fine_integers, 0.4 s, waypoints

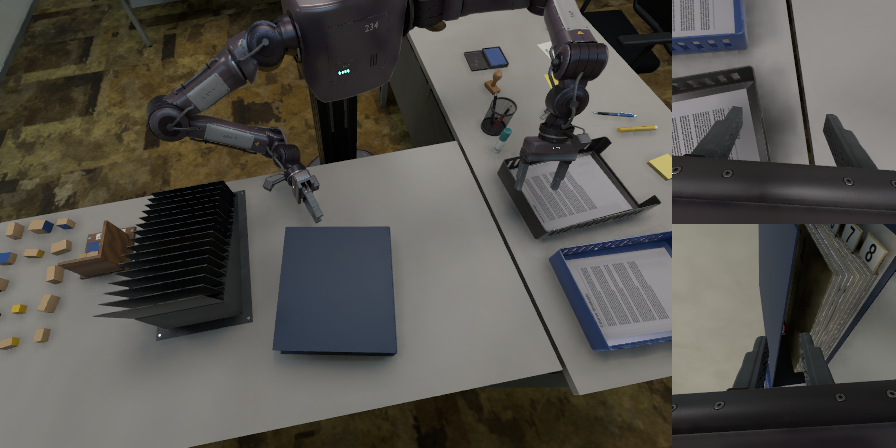R 421 -237 836, 97 11 -20, -18 -13 -97, 30. L 586 314 901, 46 -19 -87, -38 -92 0, 80. Base. Camera 853 -299 1616, -44 12 -89, 35 93 -5
42055,-23671,83593,-14959,11953,-11045,3045,58631,31390,90087,28842,-5716,7706,7963,0,0,0

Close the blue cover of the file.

38426,-28885,83594,-14935,11936,-11065,9024,58599,31325,90124,28839,-5716,7709,7963,-3,0,0
